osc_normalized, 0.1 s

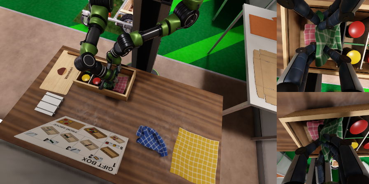R 456 -60 127, -23 4 -97, 5 -100 -5, 0, tips 0 -6 146, 12 8 147, -12 6 148. L 389 -76 113, 31 7 -95, 6 -100 -5, 0, tips 0 8 146, 12 -6 148, -12 -4 148. Base. Camera 773 175 813, -41 -8 -91, -34 94 7

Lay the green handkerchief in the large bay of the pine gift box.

[-0.005, 0.014, -0.008, 0.007, 0.001, 0.001, 1.00, 0.000, 0.000, 0.000, 0.000, 0.000, 0.000, 0.000, 0.000, 0.000, -0.004, 0.008, -0.010, 0.017, 0.003, 0.001, 1.00, 0.000, 0.000, 0.000, 0.000, 0.000, 0.000, 0.000, 0.000, 0.000, 0.000, 0.000, 0.000]
